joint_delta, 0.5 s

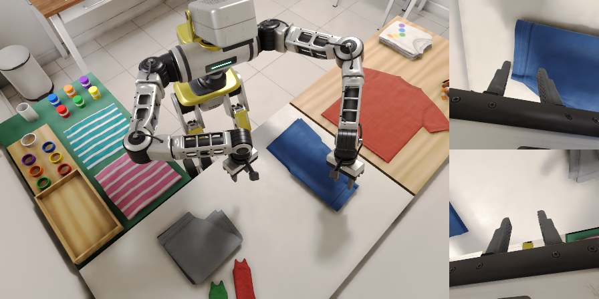R joints 92 28 -90 100 -88 90 -124, 433 -79 132, 0 0 -100, 27 -96 0, 44. L joints 105 33 -123 75 93 -60 -31, 598 243 93, 29 9 -95, -91 -27 -31, 44. Torso joints 333. Base. Camera 838 -287 1061, -48 18 -86, 41 91 -3

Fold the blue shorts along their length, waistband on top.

R498438503451500500469500 L522571481554480500523500 B500500464
